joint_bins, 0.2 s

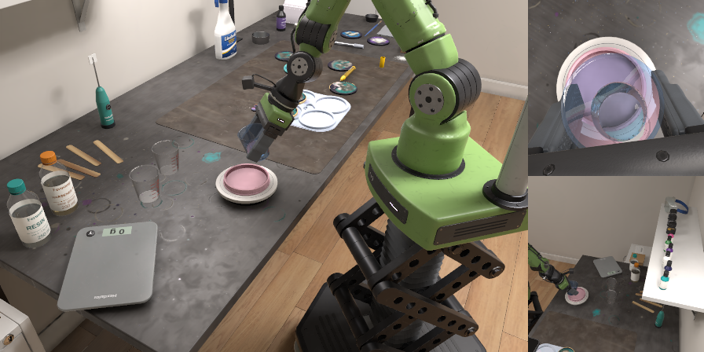R joints 62 37 26 136 -6 -17 138, 365 -189 111, 55 -3 -84, -4 -100 1, 67. Torso joints 183. Camera 561 700 691, -20 -78 -59, -97 25 -1

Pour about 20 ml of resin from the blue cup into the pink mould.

113 122 126 124 145 156 142 166 128
